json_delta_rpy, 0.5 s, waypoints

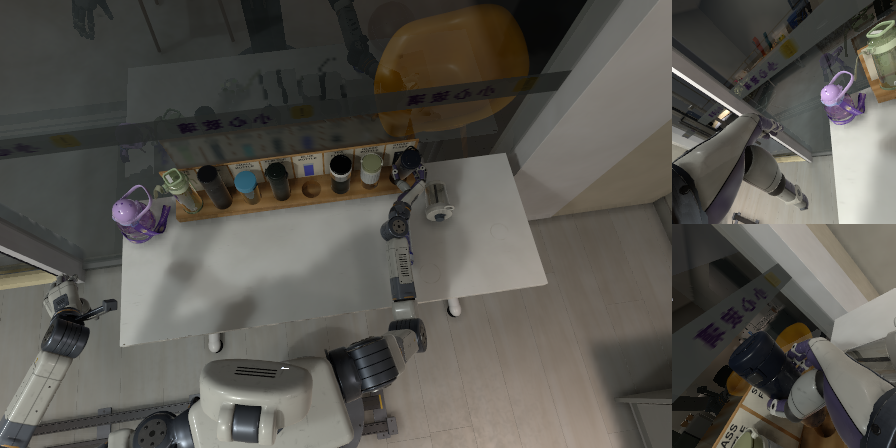R 609 -580 921, 100 -7 -4, -6 -100 3, 54, tips 15 13 124, 21 81 125, 4 82 125, -12 81 121, -27 77 110. L 480 399 1050, 20 10 -97, -95 -24 -22, 96, tips 15 12 123, 21 -106 124, 4 -106 125, -13 -107 122, -28 -104 102. Base. Camera 42 -138 2177, 34 -12 -93, -34 -94 0

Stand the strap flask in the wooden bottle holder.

{"right": {"position": {"x": -0.5, "y": 1.0, "z": -19.3}, "rotation": {"roll": -1.3, "pitch": 1.0, "yaw": 0.0}, "grip": 0.41, "thumb": {"thumb_x": 1.4, "thumb_y": 36.9, "thumb_z": -9.9}, "index": {"index_x": 0.0, "index_y": -18.5, "index_z": -2.9}, "middle": {"middle_x": 0.0, "middle_y": -12.7, "middle_z": -2.2}, "ring": {"ring_x": 0.3, "ring_y": -6.0, "ring_z": -0.5}, "little": {"little_x": 0.0, "little_y": -0.2, "little_z": 0.0}}, "left": {"position": {"x": -0.2, "y": 0.3, "z": 0.0}}}
